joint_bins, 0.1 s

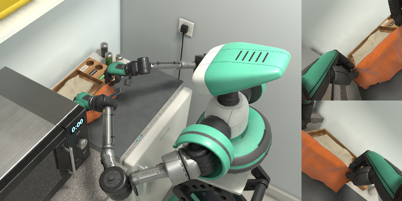R joints 58 36 -52 109 20 -78 51, 594 -102 968, 29 -1 -96, 96 6 29, 0, tips 21 42 123, 21 57 126, 4 55 125, -13 55 121, -27 57 110. L joints 72 42 -67 105 32 -65 51, 609 95 964, 29 -1 -96, -93 21 -28, 0, tips 23 -42 123, 21 -57 126, 4 -55 125, -12 -55 121, -27 -57 110. Torso joints 247. Base. Camera -111 995 2211, 29 -63 -72, -89 -46 5

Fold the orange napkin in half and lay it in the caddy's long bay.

128 126 127 117 122 143 127 0 128 128 128 128 128 128 128 128 128 128 128 128 128 128 128 127 121 126 115 118 137 129 0 128 128 128 128 128 128 128 128 128 128 128 128 128 128 128 128 128 128 128
